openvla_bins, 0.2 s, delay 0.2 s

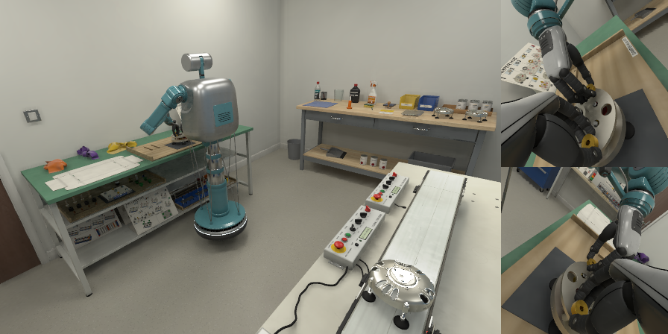R -565 -313 2321, 5 91 41, -76 30 -57, 18, tips 15 31 124, 24 63 125, 6 64 125. L -639 -277 2246, 4 91 40, -24 40 -88, 17, tips 17 -30 124, 24 -61 126, 6 -62 125. Base. Camera 739, -4 -91 -41

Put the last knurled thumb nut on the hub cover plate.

128 127 129 132 201 160 7 128 128 128 128 128 128 128 128 128 127 128 129 130 200 160 5 127 128 128 128 129 128 128 128 128 128 128 128
